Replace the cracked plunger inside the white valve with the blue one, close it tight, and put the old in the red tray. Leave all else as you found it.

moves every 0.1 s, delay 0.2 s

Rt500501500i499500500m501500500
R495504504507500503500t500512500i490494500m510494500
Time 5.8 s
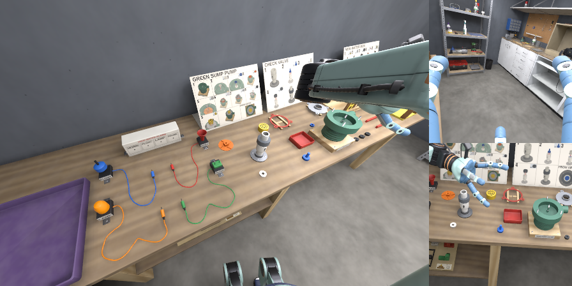C547 R618544322599508487485534407142t500418647i571541647m429541647e550507250

R488511509518501507500
R481517516529503511500t500511499i491495499m509495499
R476522521537506515500t500507499i491495499m509495499
R473525523541510517500t500506500i490495500m510495500
R473526523540513517500t500505500i490494500m510494500
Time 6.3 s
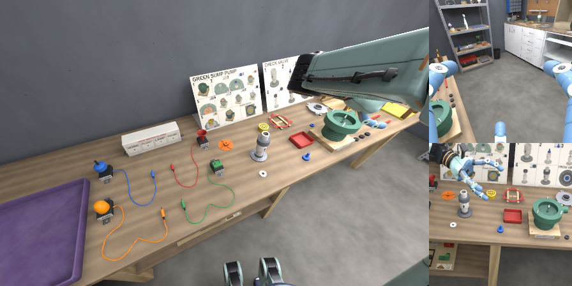C547 R612550328596524489476560423121t500431647i560534647m440534647e550508252

R472527524540517518500t500506500i489494500m511494500
R472526523538520519500t500507500i490494500m510494500
R473526523536523518500t500508500i490494500m510494500
R473526523534526519500t500508500i496497500m504497500
R473526524532528519500t500508500i496497500m504497500
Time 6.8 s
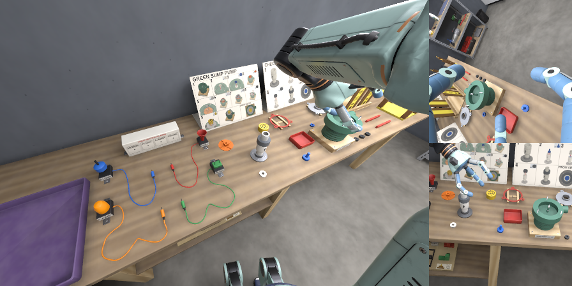C547 R597566340580559493440580493092t500441646i544526647m456526647e550510259

R473526524530530518500t500509500i496498500m504498500
R473527524527533518500t500510500m504498500
R474527523524535519500t500502500i494497499m506497499
R473528524522537519500t500504499i490494498m510494498
R473527523519539519500t500502500i498498500m502499500
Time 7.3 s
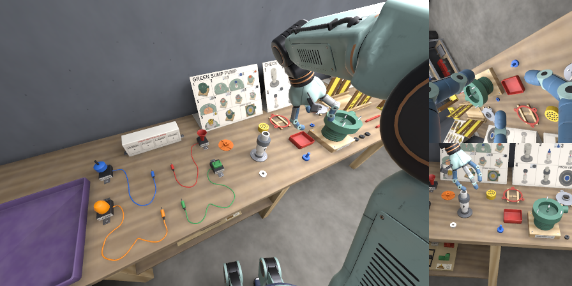C547 R581581354553585495439541568073t500455647i538522647m462522647e550514269

R474527523516539519500i503502501m497502501
R475527523513540519500i505503501m495503501
R476526521510539518500
R478524519507536516500
R483519515504529513500
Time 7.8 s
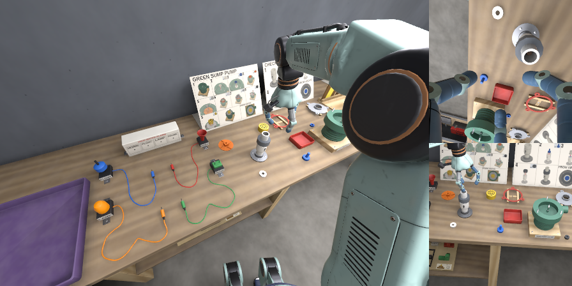C547 R565596367518598498498503600068t500457646i536521647m464521647e551520281

R488513511502521510500
R493509507501513506500
R497504503501505502500
hold
hold
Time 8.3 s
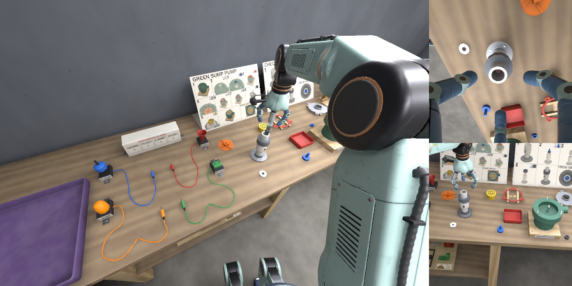C547 R558604373500600499539501592069t500457646i537521646m463521646e552525288

R501502499
R500515498
R499529496
R498536497
R499535498
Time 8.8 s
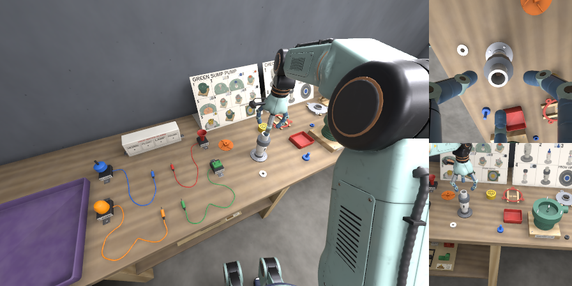C547 R557608373500600500539500592069t500457646i537521646m463521646e552525288

R500530499
R500524500
R500514500
hold
hold
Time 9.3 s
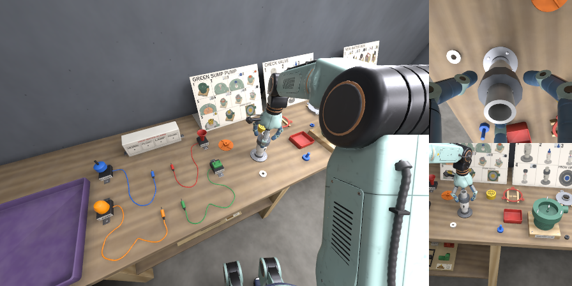C547 R557624372500600500539500592069t500457646i537521646m463521646e552527292

hold
Rt500512500i490494500m510494500
hold
Rt500505500i496498500m503498500
Rt500506498i491495497m508495497
Rt500516494i480488492m519489492
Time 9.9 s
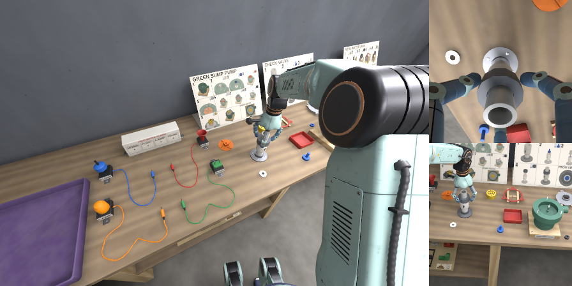C547 R557624372500600500539500592055t500464647i531518647m469518647e552528292

Rt500525490i470482485m529483485
R500499500500499500500
R500499500500496500500
R500499500500492500500
R500499500500487500500
R500499500500481500500
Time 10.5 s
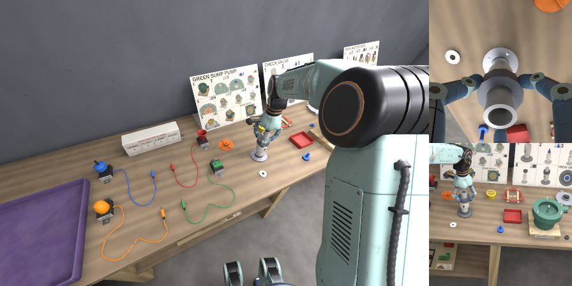C547 R557625372500600500537500593051t500466646i529517646m471516645e552528292

R500499500500474500500
R500499500500465500500
R500499500500456500500
R500499500500451500500
R500499500500449500500
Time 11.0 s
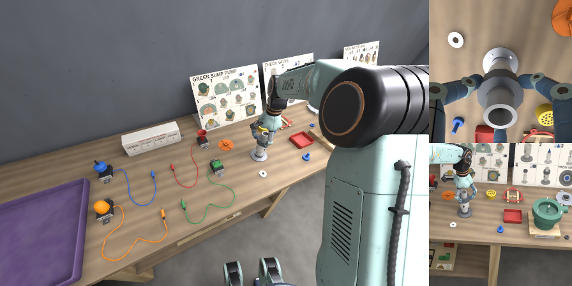C547 R557625372500600500495500600051t500466646i529517646m471516645e552528292

R500499500500449500500
R500499500500449500500
R500499500500449500500
R501499500500449500500i472481485
R501499500500448500500
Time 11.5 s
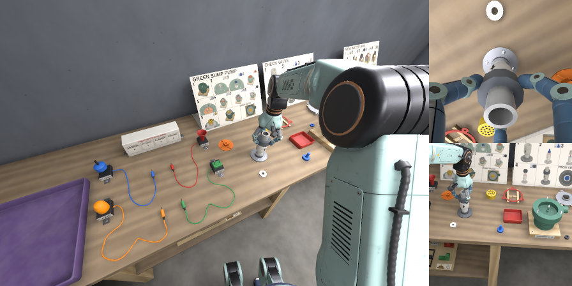C547 R557624372500600500416500554051t500466646i529517646m471516645e552528292

R500499500500448500500
R500499500500449500500
R501499500500450500500
R501499500501450500500
R501499500501448500500
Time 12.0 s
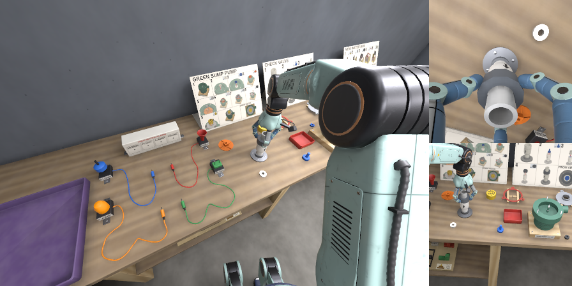C547 R557624372500600500407499462051t500466646i529517646m471517645e552528292

R501499500500454499500
R501499500500464499500
R501499500500476500500
hold
hold
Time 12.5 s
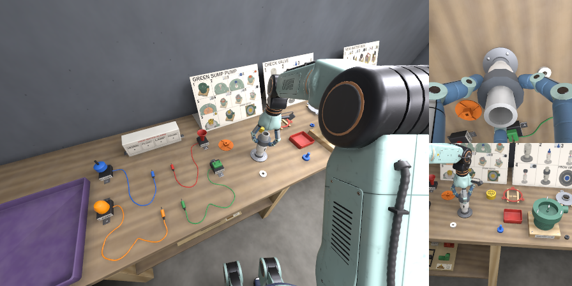C547 R557624372500600500468500405051t500466646i529517646m471517645e552528292

hold
Rt500512496i485489494m515492495
R501499501500502500500t500501500i499500500m501500500
R501499501500505500500t500498500i502501500m498501500
R501499500501508500500t500496500i503502500m497501500
R500500500501512500500t500496500i503501500m497501500
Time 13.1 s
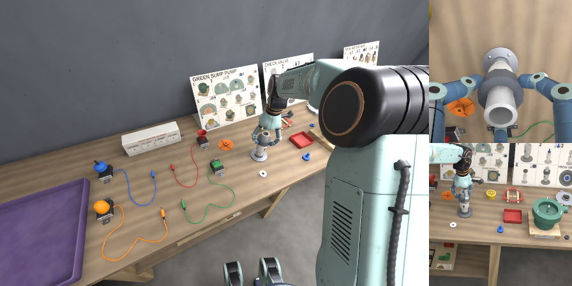C547 R557624372500600500475500403054t500465646i530518646m470518646e552528292

R500500500500519500500
R500500500499534500500t500499500
R500500500500548500500i501501500
R500500500500553500500i501501500m499500500
R500500500500555500500t500499500i501501500m499501500
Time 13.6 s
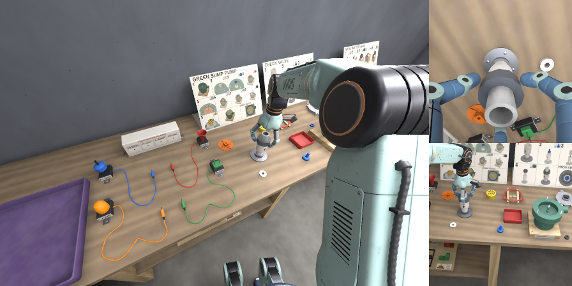C547 R557624372500600500437500422061t500461646i533519646m467519646e552527292

R500500500500556500500i501500500
R500500500500556500500i501500500m499501500
R500500500500555500500t500499500
R500500500500555500500
R500500500500555500500
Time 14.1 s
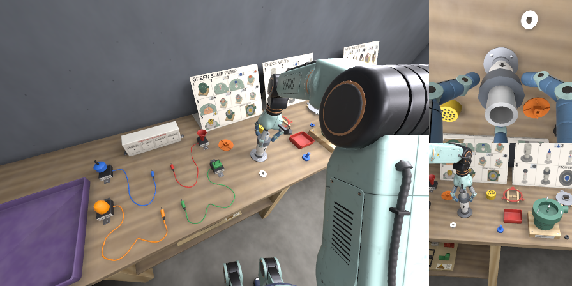C547 R557624372500600500401500515063t500461646i534520646m466520646e552527292

R500500500500556500500
R500500500500554501500
R500500500500555501500
R500500500500555500500
R500500500500556500500t500500501
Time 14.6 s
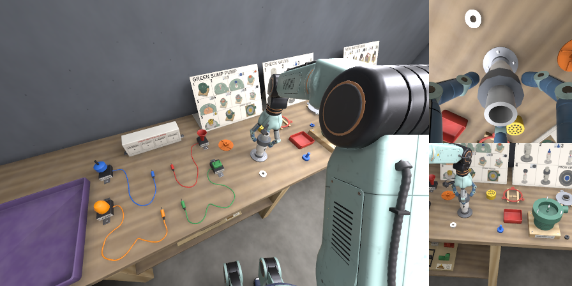C547 R557624372500600500462500592064t500460646i534520646m466520646e552527292

R500500500500556500500
R500500500500554500500
R500500500500555500500
R500500500500556500500
R500500500500555500500
